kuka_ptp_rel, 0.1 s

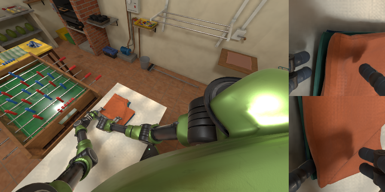R joints -49 19 61 -1 -83 103, 461 72 63, 37 -56 -74, 46 -58 67, 56, tips 0 -35 145, 12 37 147, -12 37 147. L joints 15 15 52 84 -65 73, 620 187 55, 32 -49 -81, 50 -64 59, 64, tips 0 39 145, 12 -44 146, -12 -41 146. Torso joints 776. Base. Head -26 57. Camera 110 -16 968, 48 -24 -84, -43 -90 1

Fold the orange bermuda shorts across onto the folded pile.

R: PTP_REL {A1 -0.12, A2 0.04, A3 -0.01, A4 0.01, A5 -0.03, A6 0.12}
R: GRIP(66.9)
R: SET_thumb({thumb_x 0.0, thumb_y -1.5, thumb_z 0.3})
L: PTP_REL {A1 0.01, A2 -0.10, A3 0.27, A4 -0.08, A5 -0.02, A6 0.18}
L: GRIP(58.6)
